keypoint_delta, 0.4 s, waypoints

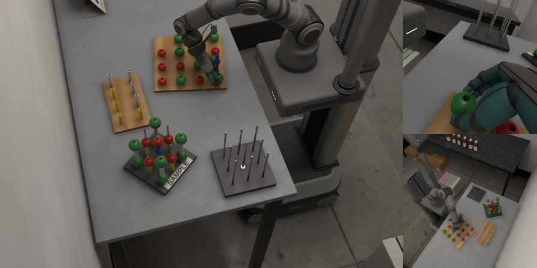R 73 1443 1166, 50 87 4, 9 0 -100, 32, tips 13 17 104, 18 61 105, 3 61 106. Base. Camera 1484, 1 84 54, 100 -1 0

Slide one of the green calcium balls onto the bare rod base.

R503440459501500482497500513t501511498i499492499m500495499 B500500500
